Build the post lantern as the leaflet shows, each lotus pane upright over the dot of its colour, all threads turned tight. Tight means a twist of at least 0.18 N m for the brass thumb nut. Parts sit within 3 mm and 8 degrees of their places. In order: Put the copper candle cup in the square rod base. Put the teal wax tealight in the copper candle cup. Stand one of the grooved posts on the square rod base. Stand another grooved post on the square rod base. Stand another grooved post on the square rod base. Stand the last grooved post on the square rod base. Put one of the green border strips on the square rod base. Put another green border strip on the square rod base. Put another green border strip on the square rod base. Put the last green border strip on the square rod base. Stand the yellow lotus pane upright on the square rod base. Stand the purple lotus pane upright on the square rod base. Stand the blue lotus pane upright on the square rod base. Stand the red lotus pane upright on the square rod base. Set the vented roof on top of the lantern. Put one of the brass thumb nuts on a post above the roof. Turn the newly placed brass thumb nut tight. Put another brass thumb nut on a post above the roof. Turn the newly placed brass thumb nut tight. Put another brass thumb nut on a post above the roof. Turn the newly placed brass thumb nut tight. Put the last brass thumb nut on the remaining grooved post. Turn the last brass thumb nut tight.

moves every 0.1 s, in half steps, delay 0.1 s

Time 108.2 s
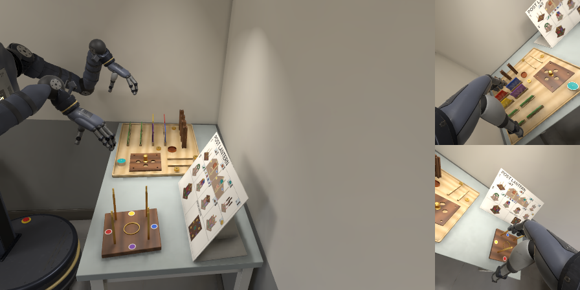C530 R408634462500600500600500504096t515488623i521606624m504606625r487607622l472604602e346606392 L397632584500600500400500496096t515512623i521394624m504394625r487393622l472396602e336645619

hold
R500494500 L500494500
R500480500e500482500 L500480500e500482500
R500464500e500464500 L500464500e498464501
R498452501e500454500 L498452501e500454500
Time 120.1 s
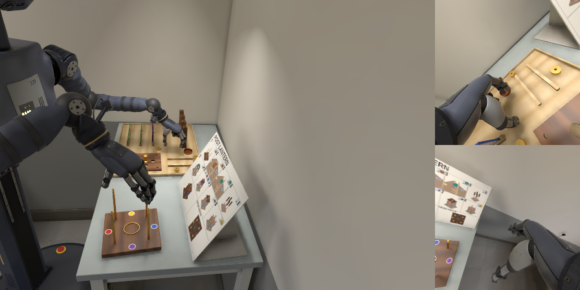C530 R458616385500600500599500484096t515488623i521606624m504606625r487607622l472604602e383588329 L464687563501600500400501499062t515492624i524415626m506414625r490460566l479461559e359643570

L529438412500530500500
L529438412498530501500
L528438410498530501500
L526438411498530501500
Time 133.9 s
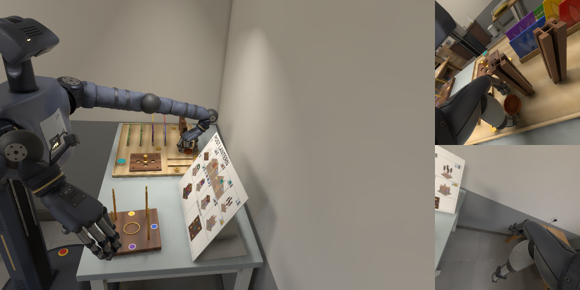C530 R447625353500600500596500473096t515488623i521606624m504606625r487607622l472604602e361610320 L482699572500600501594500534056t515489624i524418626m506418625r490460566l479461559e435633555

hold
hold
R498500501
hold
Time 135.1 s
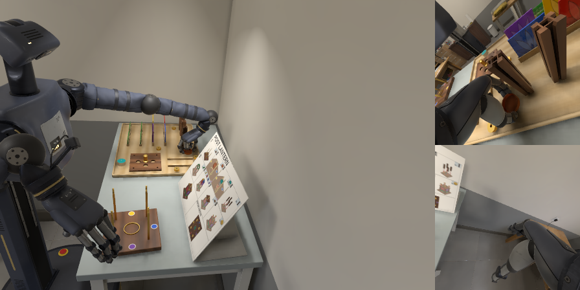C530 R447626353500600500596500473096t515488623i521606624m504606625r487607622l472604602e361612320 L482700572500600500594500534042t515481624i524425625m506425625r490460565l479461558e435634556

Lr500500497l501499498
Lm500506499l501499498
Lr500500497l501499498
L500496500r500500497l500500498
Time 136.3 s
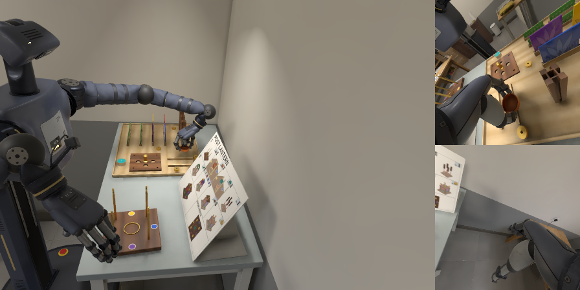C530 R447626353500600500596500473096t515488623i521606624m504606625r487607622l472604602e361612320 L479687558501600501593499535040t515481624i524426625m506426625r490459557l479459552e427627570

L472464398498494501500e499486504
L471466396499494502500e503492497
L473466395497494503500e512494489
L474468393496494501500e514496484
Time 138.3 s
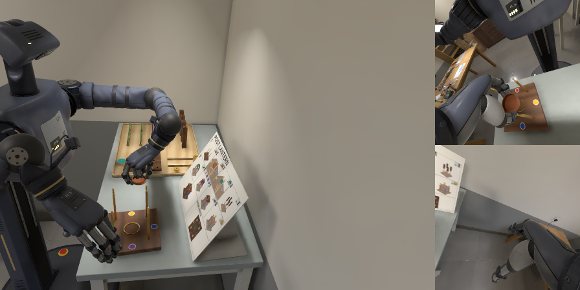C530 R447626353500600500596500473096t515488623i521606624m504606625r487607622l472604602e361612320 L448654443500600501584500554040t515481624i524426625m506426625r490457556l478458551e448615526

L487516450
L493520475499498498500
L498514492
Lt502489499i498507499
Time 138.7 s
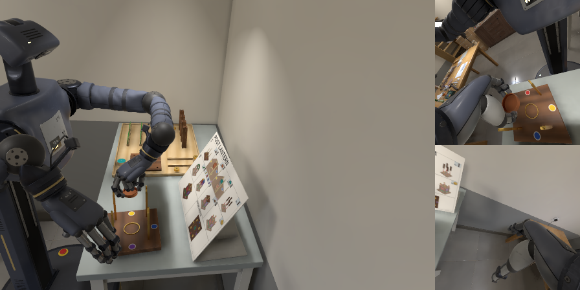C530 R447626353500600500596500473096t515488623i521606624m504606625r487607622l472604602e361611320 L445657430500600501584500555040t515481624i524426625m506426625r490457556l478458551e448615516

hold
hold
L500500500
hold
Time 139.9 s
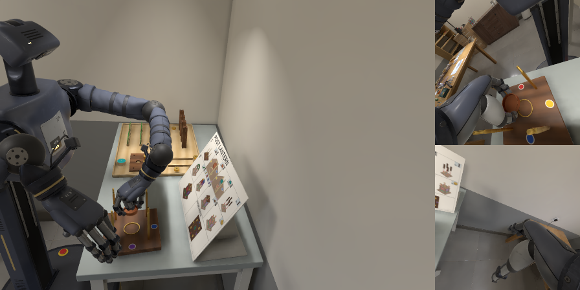C530 R447626353500600500596500473096t515488623i521606624m504606625r487607622l472604602e361612320 L445678430501600500584499555041t515481625i524426625m506426625r490457556l478458551e448625516

L498574501e493538496
L498554501e494524500
L500536500e496516499
L500518500
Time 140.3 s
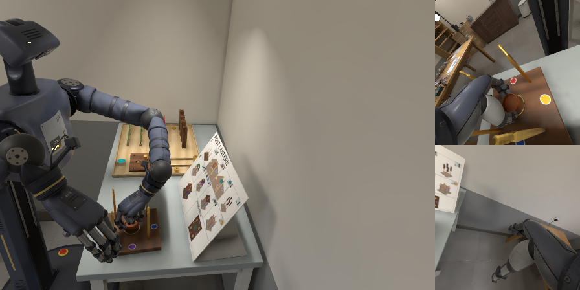C530 R447626353500600500596500473096t515488623i521606624m504606625r487607622l472604602e361611320 L445692430501600500583499555041t515481625i524426625m506426625r490457556l478458551e446633515

hold
hold
L500506500
L500514500
L500516500
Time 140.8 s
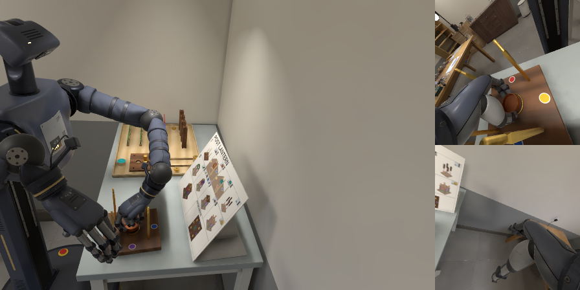C530 R447626353500600500596500473096t515488623i521606624m504606625r487607622l472604602e361612320 L445694430501600500584499555041t515481625i524426625m506426625r490457556l478458551e446635515

L501514502t500491498i499504499m500504499
L501510502t500497500i500501500m500501500
L501508502502500499500t500501500i500499500m500499501
L502508501t500501500i500497500m500497501
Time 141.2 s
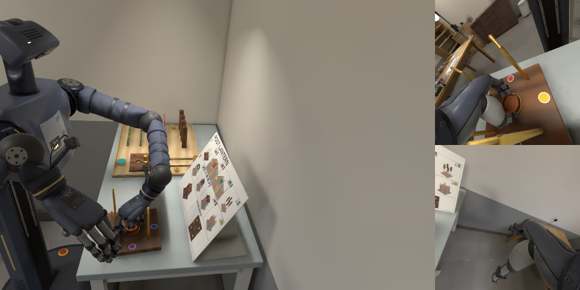C530 R447626353500600500596500473096t515488623i521606624m504606625r487607622l472604602e361611320 L445696430501600499584500555041t515482625i524426625m506427624r490457556l478458551e446636515

Lt500502500i500496500m500495501
Lt500503500i500495500m500494501
Lt500507500i500493500m500488502r500502504l500502504
Lm500487502r500501504l500501503
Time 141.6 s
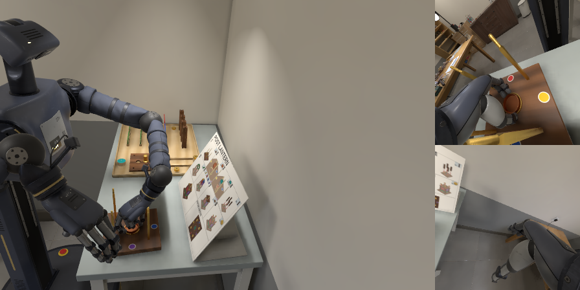C530 R447626353500600500596500473096t515488623i521606624m504606625r487607622l472604602e361612320 L445696430501600500584500555046t515485625i524422625m506426623r490457556l478458551e446636515

Lt500503500m500485503r500502507l501502506
Lm500485503l501501503
Lm500498501r500500504l500500502
Lr500500502l500500502
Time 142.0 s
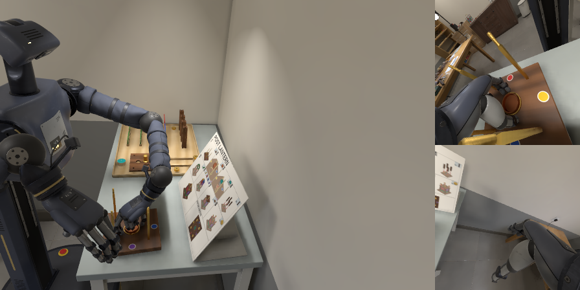C530 R447626353500600500596500473096t515488623i521606624m504606625r487607622l472604602e361612320 L445697430501600500584499555060t515490625i524417625m506414625r490459562l479461556e446636515

Lm500501500r500500502l500501502
Lm500502500l501501503
Lr500500502
Lm501502500
R500492500e502494499 L501494502m501502500e500488500
R500478500e502478499 L501478502m501503500e500474500
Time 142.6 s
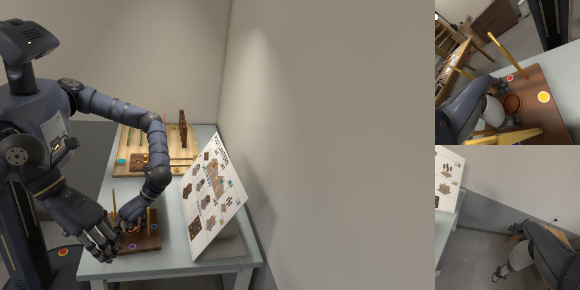C530 R447626353500600500596500473096t515488623i521606624m504606625r487607622l472604602e361612320 L445697430501600500584499555060t515490625i524417625m506414625r490459566l479461560e446636515

R501460502e500460500 L500460500m500502500e500460500
R499450502e502454499 L498450501m499501500e502452501
R498448501e506460500 L498448501m499500500e502454501
R500456500e506466500 L501456502e501460502
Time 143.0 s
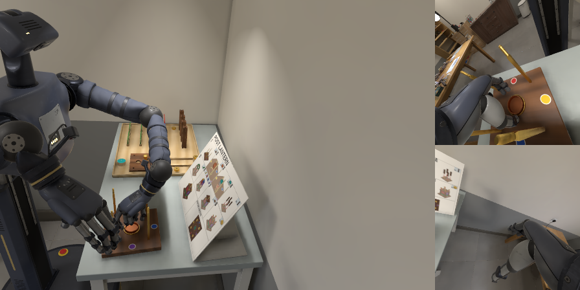C530 R447618353500600500596500473096t515488623i521606624m504606625r487607622l472604602e361604320 L445689430501600500584499555058t515490625i524417625m507417625r490459566l479461560e446628515

R502460499e500462500 L502462499e500462500
R500464500e498460501 L500464500e500464500
R498466501e498464501 L498464501e500466500
R498466501e500466500 L500466500e500466500
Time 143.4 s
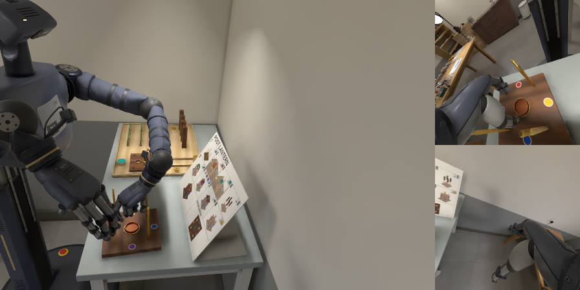C530 R447610353500600500596500473096t515488623i521606624m504606625r487607622l472604602e362596320 L445681430501600500584499555058t515490625i524417625m506417625r490459566l479461560e446620515

R500468500e500466500 L500468500e500466500
R500470500e498466501 L500470500e498468501
R500478500e492466500 L500480500e498472499
hold
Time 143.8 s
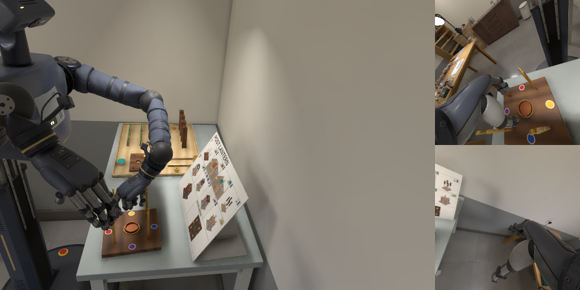C530 R447602353500600500596500473096t515488623i521606624m504606625r487607622l472604602e362589320 L445673430501600500584499555058t515490625i524417625m506417625r490459566l479461560e446613515

hold
hold
hold
hold
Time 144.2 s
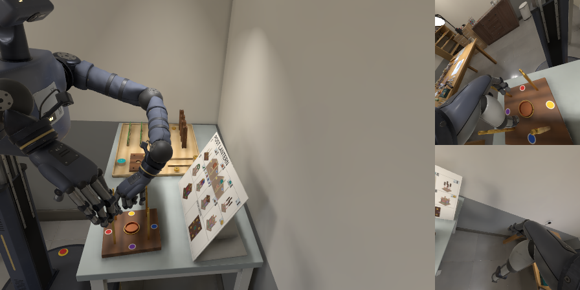C530 R447601353500600500596500473096t515488623i521606624m504606625r487607622l472604602e361587320 L445672430501600500584499555058t515490625i524417625m506417625r490459566l479461560e446611514

L501474502
L501450502t500497500i500503500m500503500
L500434500i500502500m500502500r500500499
L497430505500498500500t500493499i500504500m500504499r500500497l500499498
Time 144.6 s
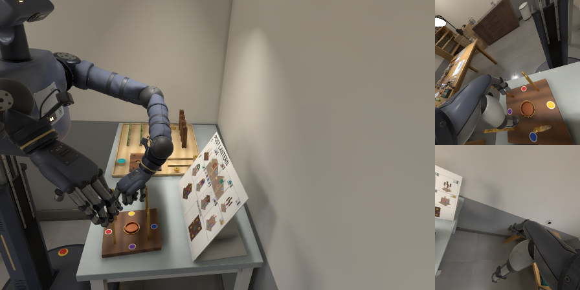C530 R447601353500600500596500473096t515488623i521606624m504606625r487607622l472604602e361587320 L445667430501600500584499555057t515490625i524417625m506417625r490459566l479461560e446608515

R500500500 L491440523500494500500t500500499i500501500m500501500r500501500l500499500e506466531
L485458545501488502500t500496500i500503500m500503500r500501500l500500499e501472560
L475480572501482502500t500502500i500499500m500499500r500500502l500500501e492488589
L468498591500478500500i500499500m500499500e482494612
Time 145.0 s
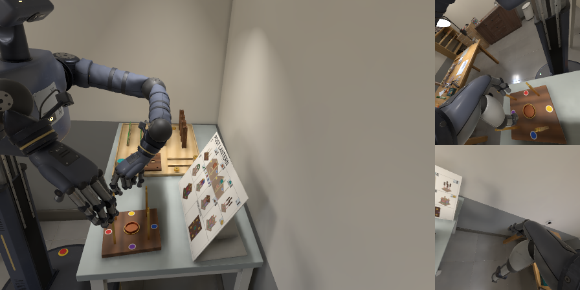C530 R447601353500600500596500473096t515488623i521606624m504606625r487607622l472604602e361586320 L443655435501600501581499559051t515486624i524420625m506420625r490460565l479461559e447602523

L464512600500476500500i500499500l500500501e470502617
L464518600501476502500e460500618
L463522598501476502500
L465524596501474502500t500503500i500497500m500497500
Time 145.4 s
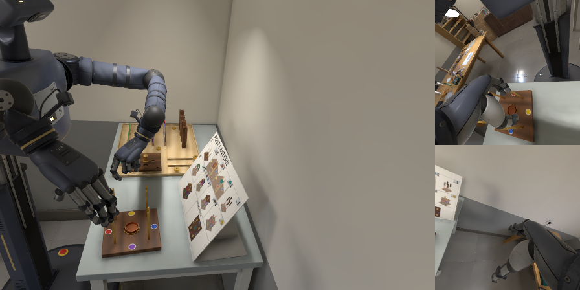C530 R447601353500600500596500473096t515488623i521606624m504606625r487607622l472604602e361587320 L437655453501600501571499570052t515487624i524420625m506420625r490460566l479461560e441601548

L465526596501472502500
L465528596500472500500t500499500i500501500m500501500
L463528596500472500500t500498500i500502500m500502500e409496596
L463528596501472502500e399490590
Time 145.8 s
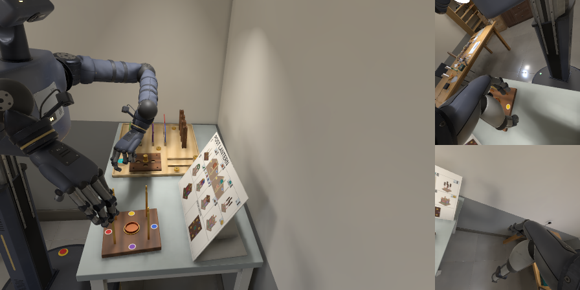C530 R447601353500600500596500473096t515488623i521606624m504606625r487607622l472604602e361587320 L428662477501600500553499585056t515489624i524418625m506418625r490460566l479461560e425602571

L464528594501472502500e391488582
L464530594500472500500
L464532594500474500500
L464534594501474502500
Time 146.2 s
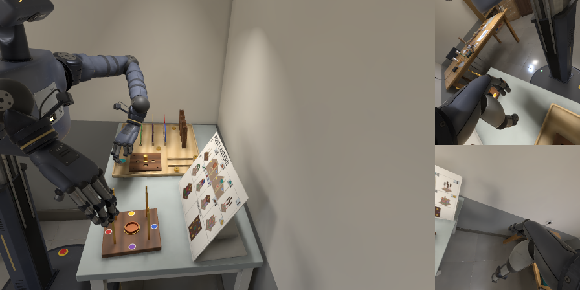C530 R447601353500600500596500473096t515488623i521606624m504606625r487607622l472604602e361587320 L421668497500600500533500594053t515487624i524419625m506419625r490460566l479461560e401600589

L464536592500474500500
L465540590500474500500
L467548587500476500500
L469554580501478502500
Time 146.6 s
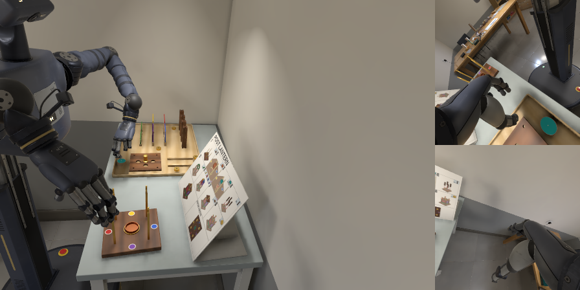C530 R447601353500600500596500473096t515488623i521606624m504606625r487607622l472604602e361587320 L413676517500600500514500599053t515487624i524419625m506419625r490460566l479461560e375594597

L475558562501482502500
L484558541502484499500
L491546523502488499500
L496532509500494500500
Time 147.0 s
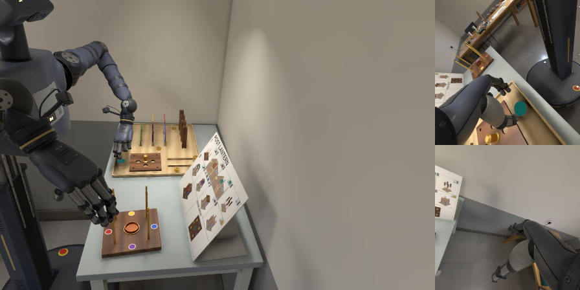C530 R447601353500600500596500473096t515488623i521606624m504606625r487607622l472604602e361587320 L407688531500600500499500600053t515487624i524419625m506419625r490460566l479461560e366591598

L499516502
hold
hold
hold
hold
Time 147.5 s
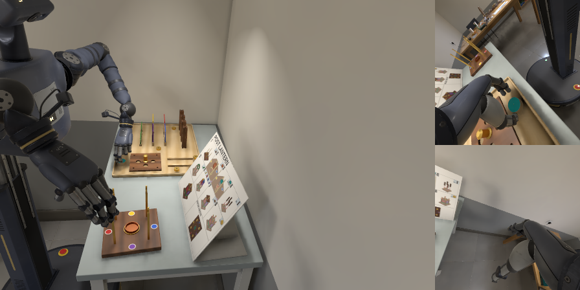C530 R447601353500600500596500473096t515488623i521606624m504606625r487607622l472604602e361587320 L406693533500600500497500600053t515487624i524419625m506419625r490460566l479461560e367592598

L502498499
hold
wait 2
L502514499
L502528499t500497500i500503500m500503500
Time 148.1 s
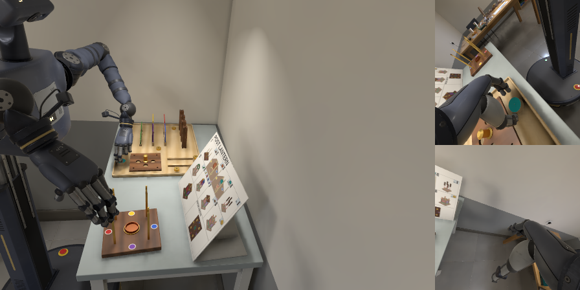C530 R447601353500600500596500473096t515488623i521606624m504606625r487607622l472604602e361587320 L407692532500600500497500600053t515487624i524419625m506419625r490460566l479461560e367592598

L500530500t500496500i500502500m500502500r500500499l500500499
L500524500t500497500i500503500m500503500l501500500
L498514501t500497500
Lt500501500i500500501m501500500
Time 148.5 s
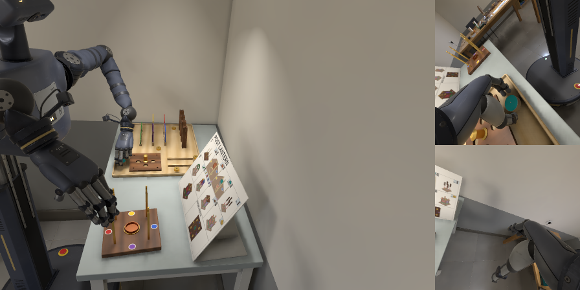C530 R447601353500600500596500473096t515488623i521606624m504606625r487607622l472604602e361587320 L407698532500600500497500600047t515484624i524422625m506422625r490460566l479461559e371595598

Lt500501500i500501500m501500500
Lt500497500i500504500m500504500
Lt500489500i500513499m500512500
Lt500489500i500511500
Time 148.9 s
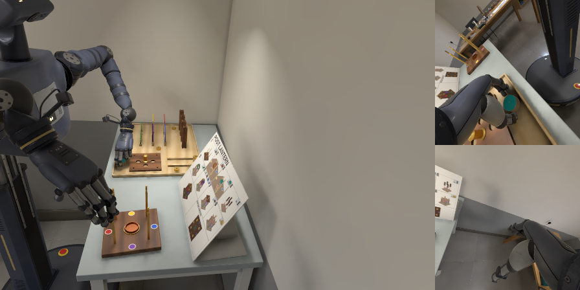C530 R447601353500600500596500473096t515488623i521606624m504606625r487607622l472604602e361587320 L407699532500600500497500600045t515484624i524424626m507423625r490460566l479461560e372595598

Lt500497500i500502500m500501500
Lt501494499i499501499m500499499r500500498l500500498
Lt501489497i499503498m499501498r500500497
Lt501490498i499505499m499503499l500500497
